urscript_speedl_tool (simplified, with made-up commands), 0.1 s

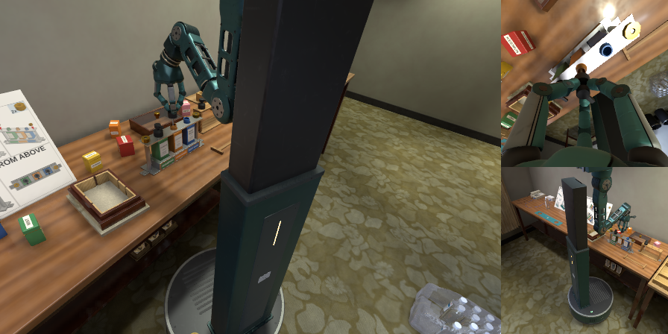R -217 430 855, 8 100 -2, 97 -8 -21, 15, tips 0 -17 152, 12 7 153, -15 8 154. Base. Camera 634, 7 61 79, 99 -12 0

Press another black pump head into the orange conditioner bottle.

speedl(in_tool([0.002, -0.009, 0.113, -0.03, -0.03, 0.00]), a=5)
rq_move(254)
set_thumb([0.000, 0.000, 0.000])
set_index([0.000, 0.000, 0.000])
set_middle([0.000, 0.000, 0.000])
set_base([0.000, 0.000, 0.00])
